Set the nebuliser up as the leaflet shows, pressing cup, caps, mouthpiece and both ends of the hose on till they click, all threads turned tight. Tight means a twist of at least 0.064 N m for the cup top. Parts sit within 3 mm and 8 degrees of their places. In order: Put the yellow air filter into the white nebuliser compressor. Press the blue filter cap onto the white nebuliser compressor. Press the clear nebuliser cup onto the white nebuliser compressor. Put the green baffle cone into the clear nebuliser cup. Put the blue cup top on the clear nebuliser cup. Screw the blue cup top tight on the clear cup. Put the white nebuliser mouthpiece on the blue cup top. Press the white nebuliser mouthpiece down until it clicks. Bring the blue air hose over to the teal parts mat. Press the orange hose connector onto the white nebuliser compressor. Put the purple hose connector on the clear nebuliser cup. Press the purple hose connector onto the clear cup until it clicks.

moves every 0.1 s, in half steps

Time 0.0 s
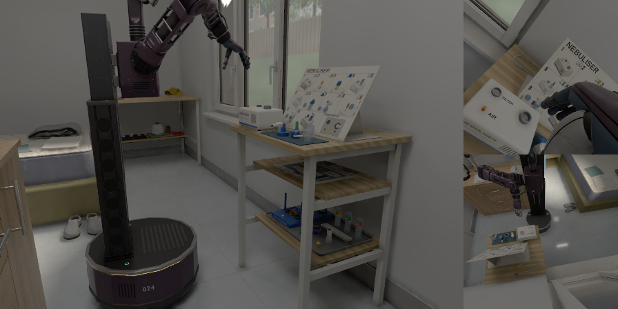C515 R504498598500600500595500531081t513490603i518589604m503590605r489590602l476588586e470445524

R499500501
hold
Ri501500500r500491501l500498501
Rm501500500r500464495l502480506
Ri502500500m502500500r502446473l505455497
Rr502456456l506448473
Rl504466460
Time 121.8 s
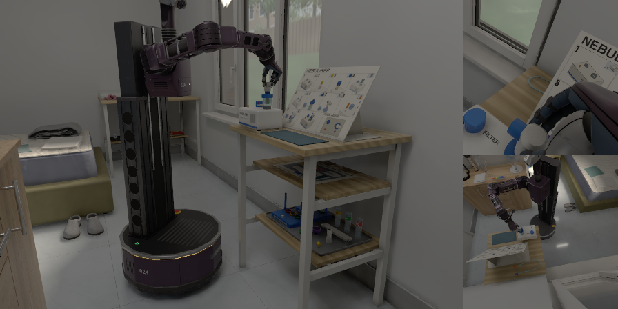C515 R540516601481594529584501554022t513518605i520553605m505552606r492536547l482535543e480475530

R499494501t499500500i500500501m500499500
R500476503t500498500i500502500m500502500
R500460503499500499500t500496500i500504500m500504500
R503458509492500494500t500492499i500512499m500514499r500500501l500500501
R507472513483500488500t500493499r500497503l501498502e504458521
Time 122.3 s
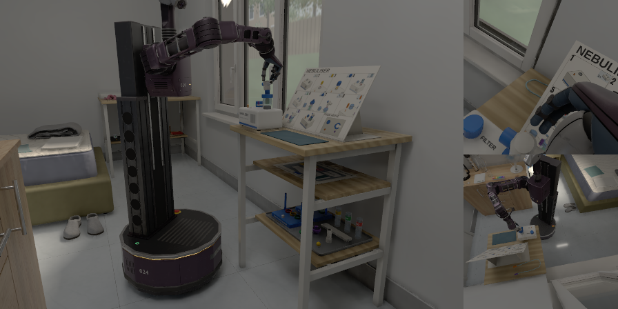C515 R540510601483595525584501554037t513511604i520561605m505561606r492536547l482535543e480472531

R511486517478500485500t500499500i500507500m500508500r500498505l500498504
R511494517476500484500t500503500r500499503l500499503
R509498516476500484500m500499500r500500502l500500502
R510500513478500485500t499503500r500501503l500500501
R510502513481500488500l500500501
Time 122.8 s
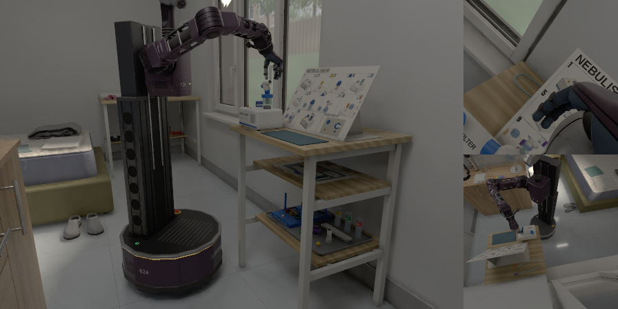C515 R544509604496600506584500554040t513513604i520565606m505565605r492534553l482533547e481462538

R508504512482500490500r500500504l500500501
R504506510r500500502l501500501
R500508506l501500501
R499512501499500499500l500500501
R499514501l500500502
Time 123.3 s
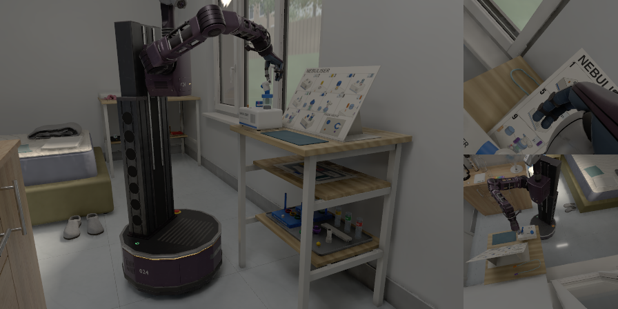C515 R545511605500600500584500554038t511514604i520565606m505565605r492534555l482533549e482460541

R499518501t501500500
R497522503
R497520503t504498501
R497520503t504496501e501502501
R497522503t505494501
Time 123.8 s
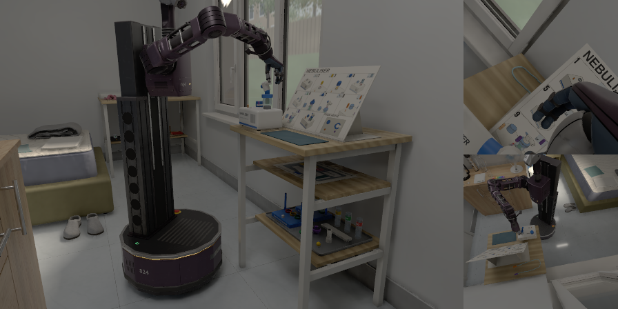C515 R545514605500600499584500554033t509519604i520565606m505565605r492534555l482533550e483461541

R494522503t506492501
R494518503t507491502
Rt508489502
Rt509488502
Rt511486501
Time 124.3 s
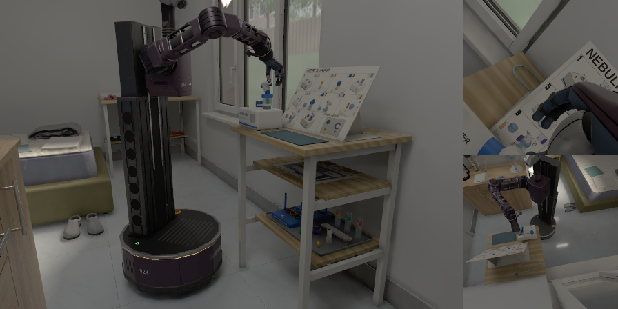C515 R546516605500600499584500554033t508519604i520565606m505565605r492534555l482533550e483462541

Rt512486501
R491500503t513485501
R491484503t513484500
R493478504t513485500
Rt512488499
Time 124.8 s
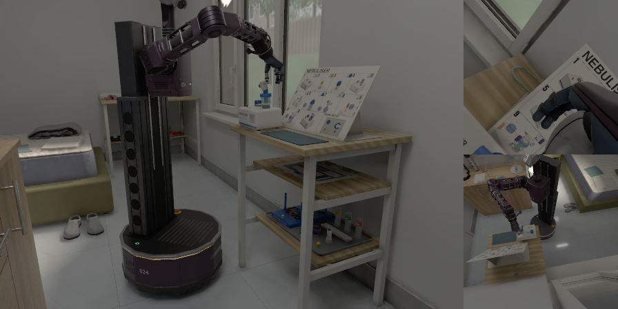C515 R545513605500600499584500554042t514511605i520565606m505565605r492534555l482533550e483461541

Rt510491499
R496498504t508493500
Rt498503500
Rt492509501
Rt491509500
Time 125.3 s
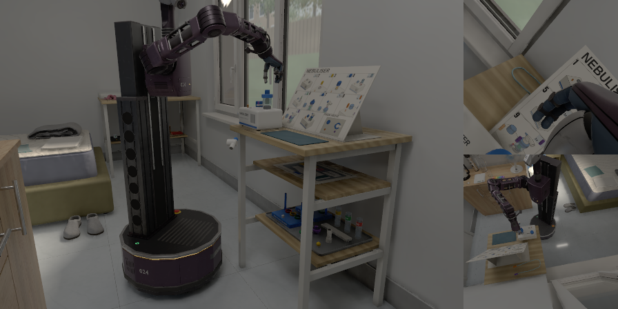C515 R545513605500600500584500554044t517509605i520565606m505565605r492534555l482533550e483461541

Rt494506500
hold
hold
Rt500501500
hold
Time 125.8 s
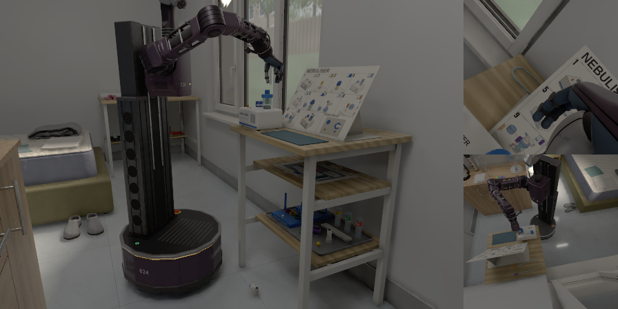C515 R545513605500600500584500554039t513513605i520565606m505565605r492534555l482533550e483461541

hold
hold
hold
hold
hold
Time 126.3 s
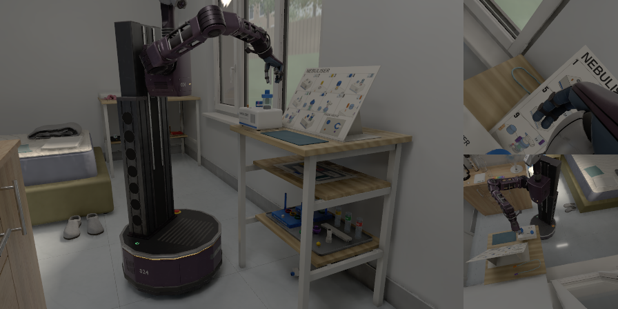C515 R545513605500600500584500554039t513513605i520565606m505565605r492534555l482533550e483461541

hold
hold
hold
hold
hold
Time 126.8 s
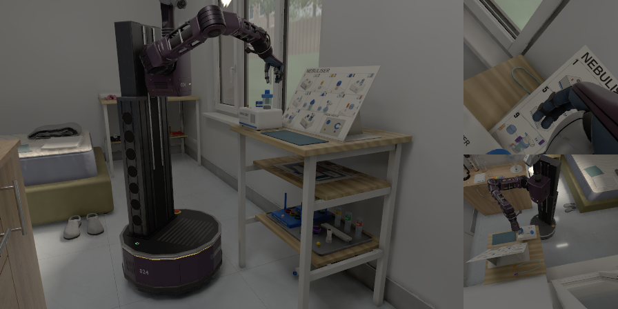C515 R545513605500600500584500554039t513513605i520565606m505565605r492534555l482533550e483461541

hold
hold
hold
hold
hold
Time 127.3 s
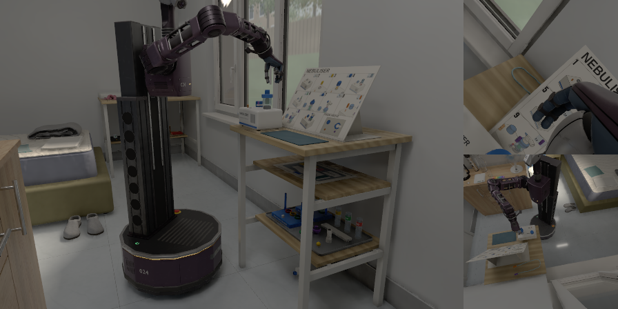C515 R545513605500600500584500554039t513513605i520565606m505565605r492534555l482533550e483461541

hold
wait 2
R490486493500508500500
R479472481500518500500
R460466461500536500500
R445466442500552500500e439442470
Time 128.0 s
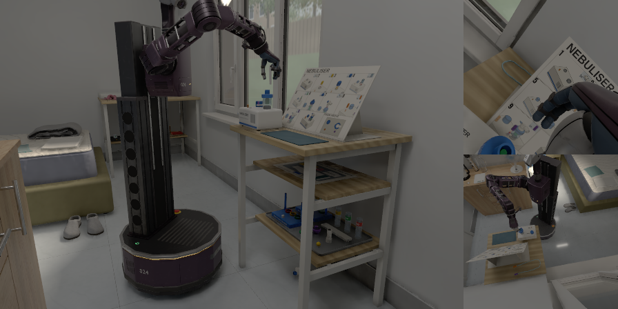C515 R540508599500600500592500539039t513513605i520565606m505565605r492534555l482533550e478456538

R433464429500564500500e427436470
R427464423500568500500e423442471
R430466426499566501500
R437470433499560501500
R453476451499546501500
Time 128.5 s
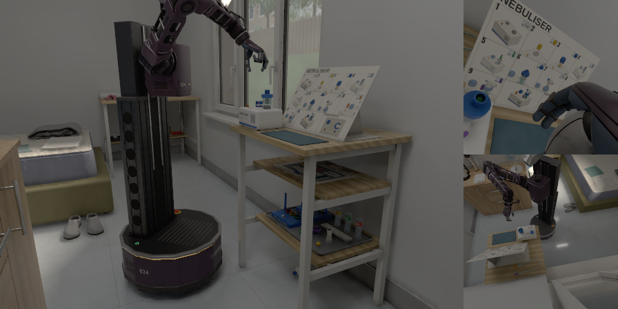C515 R523500581501600501599499485039t513513605i520565606m505565605r492534555l482533550e460443531

R468484467499532501500
R485492484
hold
hold
hold
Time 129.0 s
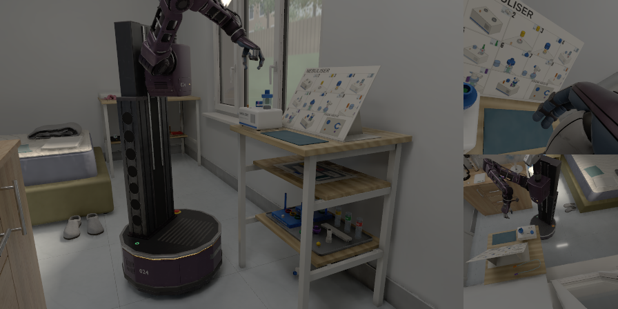C515 R521498577500600500597500476039t513513605i520565606m505565605r492534555l482533550e456441530

hold
hold
R511504526500504500500
R521508552500506500500e538486546
R536514582500508500500e560482575
R547516602500512500500e572488597
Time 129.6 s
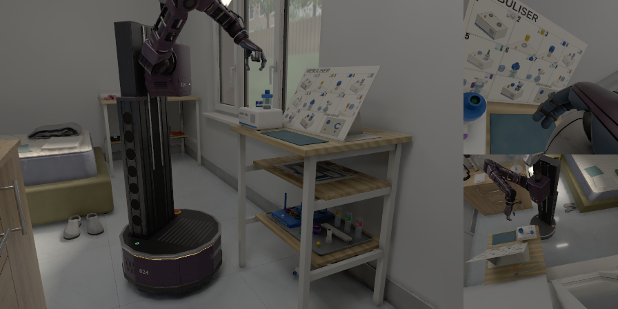C515 R524500586500600500596500472039t513513605i520565606m505565605r492534555l482533550e463439539

R552518613500514500500e578498611
R552520616500512500500e570508615
R551520615500512497500e566518614
R547518607500512497500e564540599
R537514586501510499500e555550572
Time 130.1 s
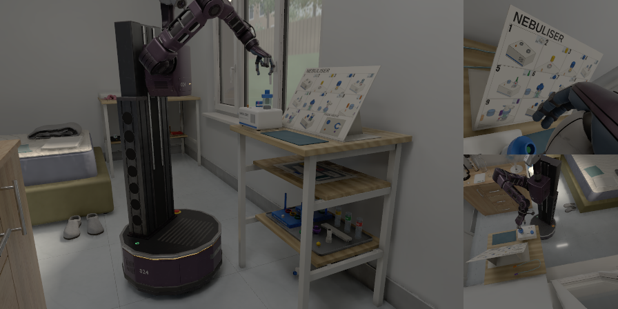C515 R537504614500600500592500462039t513513605i520565606m505565605r492534555l482533550e481442566

R527510560500506500500e540546548
R513504531e522526523
hold
R499500501501500499500
hold
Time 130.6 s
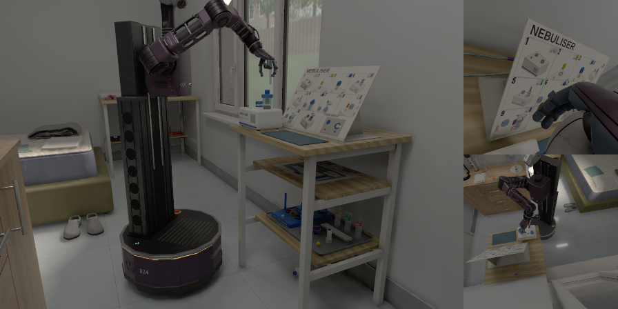C515 R541506622500600500591500459039t513513605i520565606m505565605r492534555l482533550e487449573

hold
hold
hold
R499498499
hold
hold
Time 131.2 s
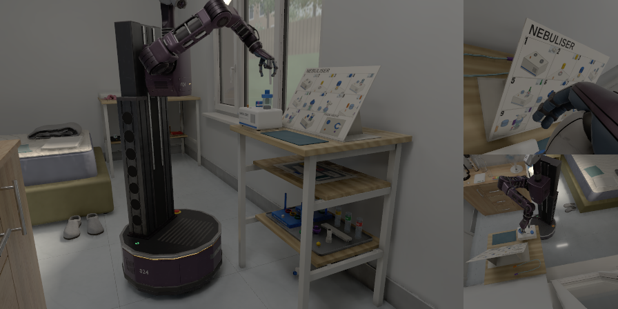C515 R541506622500600500591500459039t513513605i520565606m505565605r492534555l482533550e487449572

R499500501
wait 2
R486500485500496506500
R470502468503490511500
R449502443502482520500e469474433
R436502426504476527500e451460425
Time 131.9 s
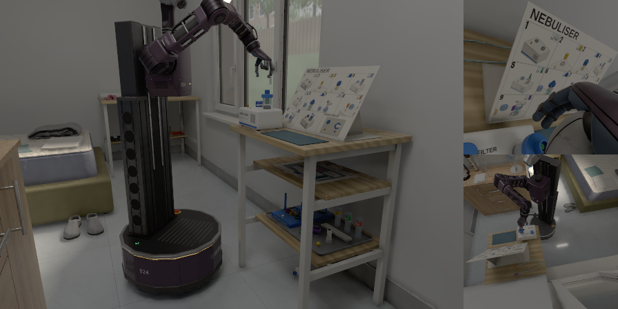C515 R534507614490600501594510467039t513513605i520565606m505565605r492534555l482533550e484447565

R424502417503472533500e444464415
R420504413502468534500e443476414
R419504412499466537500e441482421
R419504412498468538500e444492426
R417504413496468537500e445496433
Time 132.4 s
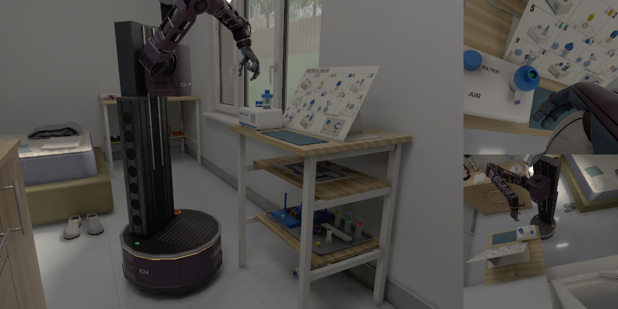C515 R515507593464593496593535491039t513513605i520565606m505565605r492534555l482533550e470441544

R420504413495466535500e445494445
R423504419493466534500e446492458
R430504426491470531500e453488470
R444504443492476524500e465492481
R463502464494484517500
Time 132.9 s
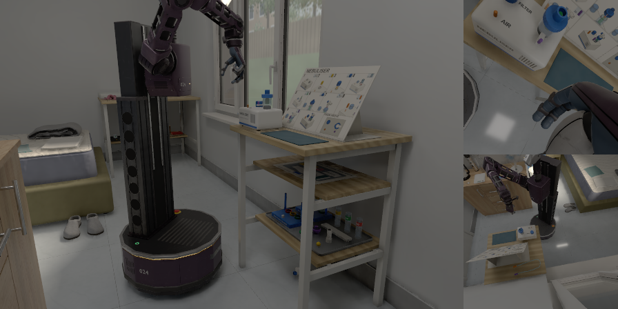C515 R495508572444580479580559512039t513513605i520565606m505565605r492534555l482533550e457439533

R482502481495492510500
R494500494
hold
hold
hold
hold
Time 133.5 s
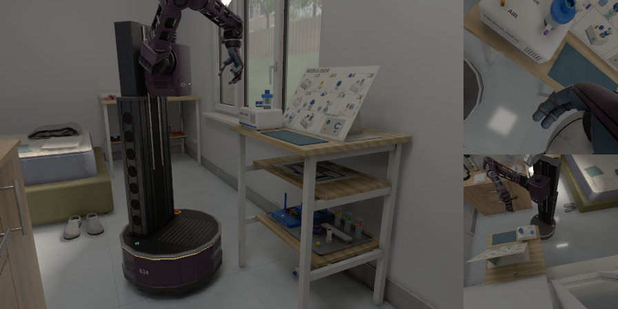C515 R494508570442578476578562513039t513513605i520565606m505565605r492534555l482533550e456439532

R499514490507506502500
R495534477514514503500
R491556459522524506500
R489572450528530509500
R489582445534532509500
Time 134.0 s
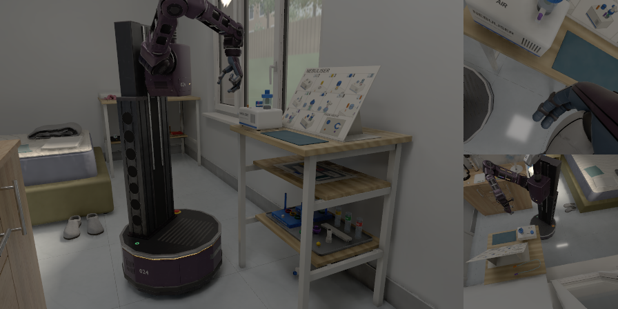C515 R493518564437577496577563511039t513513605i520565606m505565605r492534555l482533550e453448522

R487586443534534509500e458596424
R486586442534536509500e448608428
R485586440534536509500e445612439
R485586440534536507500e440608452
R485586443532536505500e443594466
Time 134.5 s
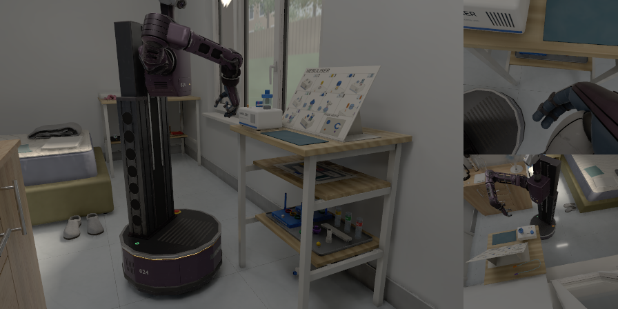C515 R489540550436567539574567507039t513513605i520565606m505565605r492534555l482533550e441475505

R483586444531538506500e444588476
R484580449528534506500
R488564459524528505500
R492544471517520503500
R496522487
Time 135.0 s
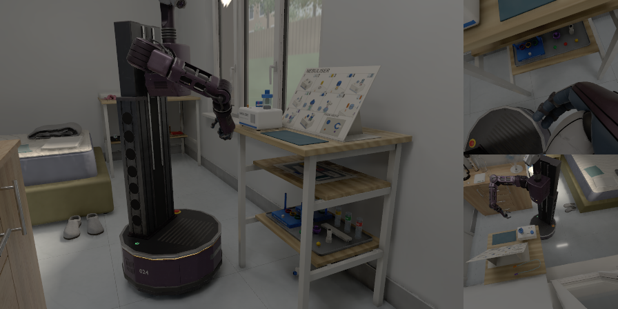C515 R486557539447551568572570504039t513513605i520565606m505565605r492534555l482533550e432491502

hold
R500500503
hold
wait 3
R501498504
hold
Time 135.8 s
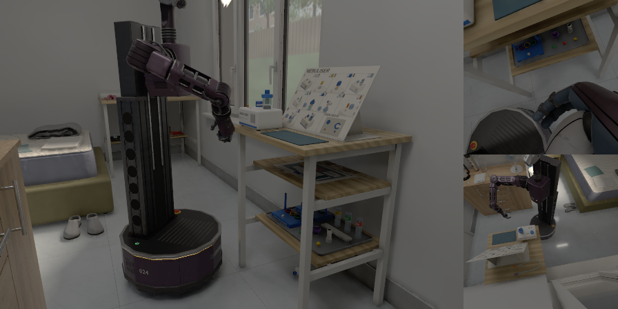C515 R486558538448550569572570503039t513513605i520565606m505565605r492534555l482533550e432491502

hold
hold
R487518498503508497500
R472542496506514492500
R455570493509522486500
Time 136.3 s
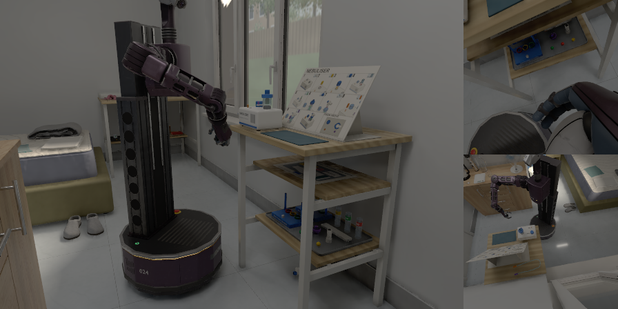C515 R483564538454550574574567501039t513513605i520565606m505565605r492534555l482533550e429493501

R447588490510528482500
R441598490512530481500
R438600490512530481500
R438600490509532480500
R441596490508530482500e463556513
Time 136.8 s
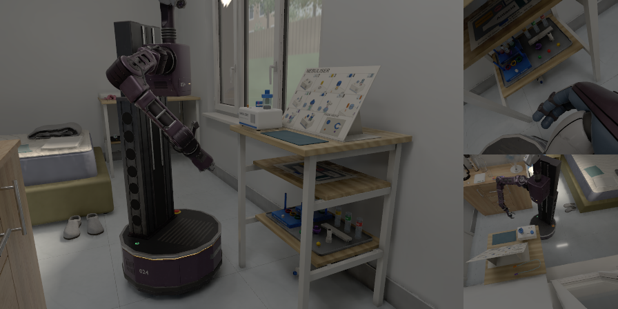C515 R470588535484547587583554486039t513513605i520565606m505565605r492534555l482533550e416504502

R452580493505524485500e461560517
R465558495505516487500e461556520
R472544499505512490500e461554523
R475542499504512493500e460554527
R470548498505514490500e458560534
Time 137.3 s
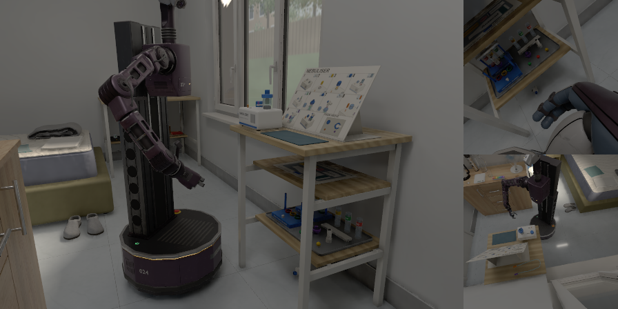C515 R462602534500544590585547477039t513513605i520565606m505565605r492534555l482533550e406518507

R460566496506520486500e453580550
R449584493508524482500e453600569
R441594490506526480500e467612587
R441594490505526479500e494616599
R452578496503522483500e523600588
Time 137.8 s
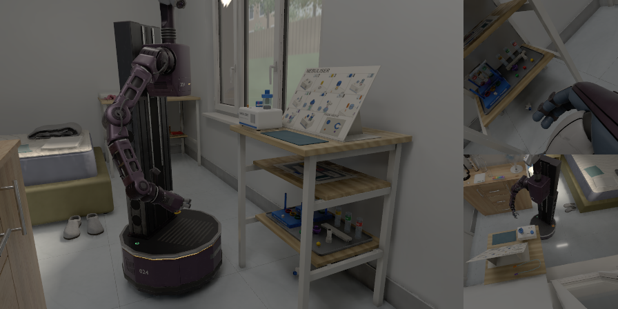C515 R450623531525537590586535462039t513513605i520565606m505565605r492534555l482533550e398542525

R469556502503516489500e543576566
R486530502502508493500e539542535
Re521518513
hold
hold
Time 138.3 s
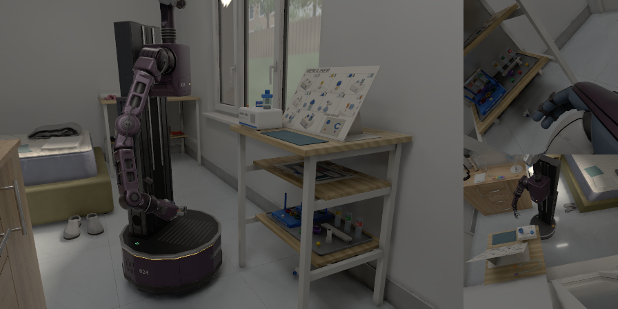C515 R447629531531534589585531458039t513513605i520565606m505565605r492534555l482533550e404552534

hold
hold
hold
R503498500
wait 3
Rt500499500i500501500m500499500
Rt500494501i498507501m499491496
Rt500486501i496516501m499478483
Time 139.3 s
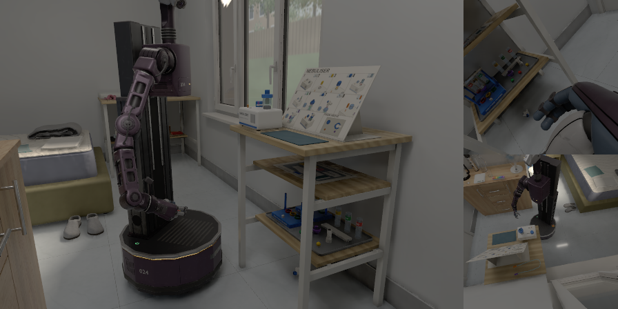C515 R447629531531534589585531458042t512510605i519569606m505560603r492534555l482533550e404552534

Rt500480499i495521499m500473466
Rt500482498i494516497m500483467
Rm501494476
hold
Rm501499495
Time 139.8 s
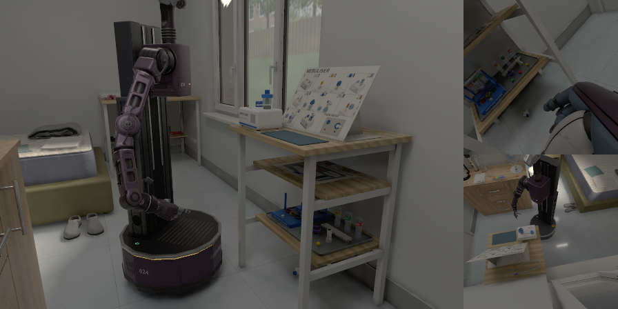C515 R447629531531534589585531458060t512490603i513588604m505538565r492534555l482533550e404552534

Rm500499497
R503500500499498501500
R506504500493494501500
R513510499480484502500
R521516496465472500500
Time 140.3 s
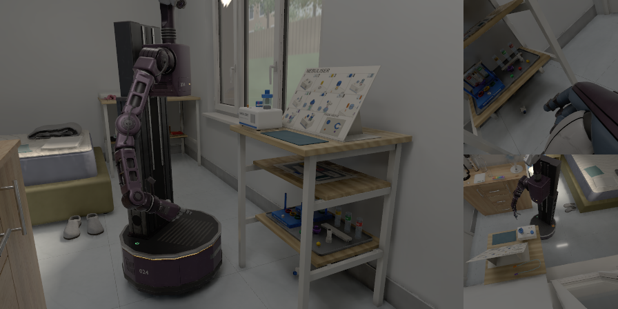C515 R448630530524543587588529462060t512490603i512589604m505537562r492534555l482533550e404551533

R529520492449460499500e509480472
R533524485436448497500e512474464
R533524480422436494500e511468459
R535520470411426488500e510462458
R536510463404420483500e508456456
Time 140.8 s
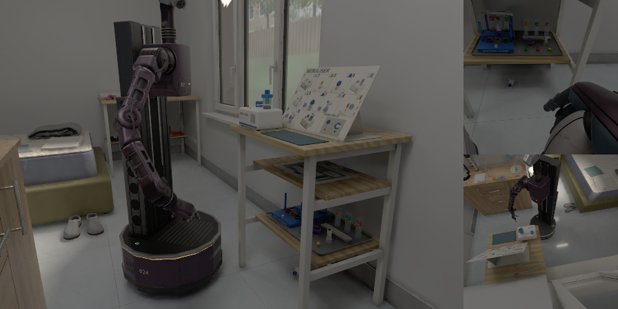C515 R454637525494584555599510495060t512490603i512589604m505537562r492534555l482533550e407545525

R541496459400416476500e507452455
R546478459398412470500e503446456
R548458466399414466500e500444459
R550438477403418462500
R547422491411426461500
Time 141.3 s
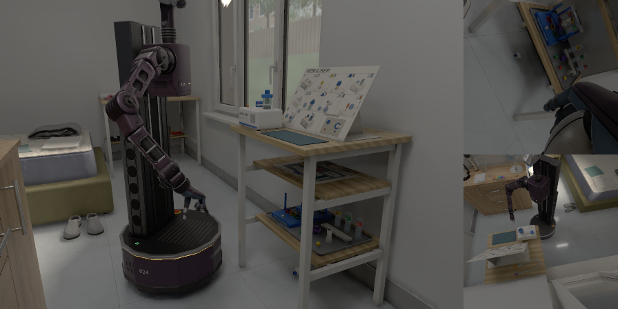C515 R467629513517591462576512564060t512490603i512589604m505537562r492534555l482533550e408531514

R544410505419434458500
R535402517429444460500
R525402526440456463500e486456483
R516408526449466466500e491460484
R511422523460476472500e492468488
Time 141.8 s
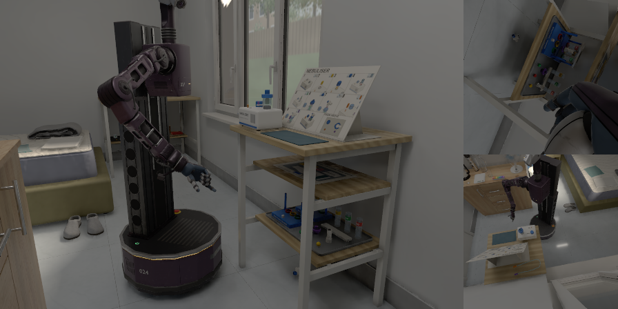C515 R475604516562549438553532579060t512490603i512589604m505537562r492534555l482533550e405518508

R507442519472484479500e493478493
R504464513485492487500
R501484507493496493500
hold
hold
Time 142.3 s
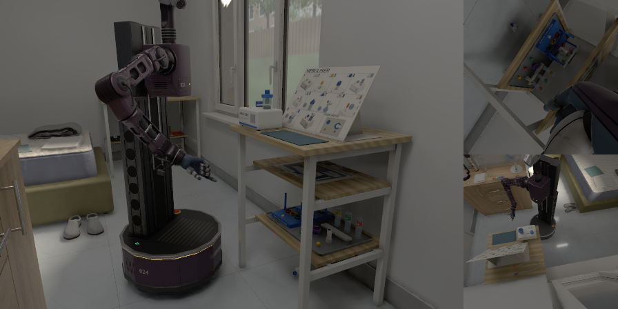C515 R476597518569537438551536578060t512490603i512589604m505537562r492534555l482533550e404515507

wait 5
R501502501
R501508501
R499516501e500516500
R499524501e500526500
R501534501e499536499
